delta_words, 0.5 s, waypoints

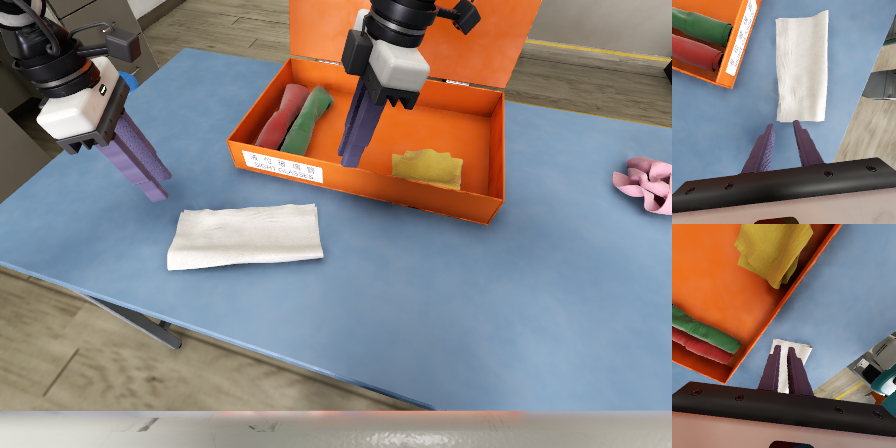R 20 319 351, -25 97 -7, 20 -2 -98, 13. L -279 367 336, 14 99 -3, 20 -5 -98, 35. Base. Head 0 55. Camera 460, 0 82 57, 100 0 0

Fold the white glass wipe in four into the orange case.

R right 39 up 27 near 7 tipaway 2 ccw 15 tipright 3 open 3 L right 24 up 1 near 9 tipaway 1 ccw 17 tipleft 4 open 22 B500500500
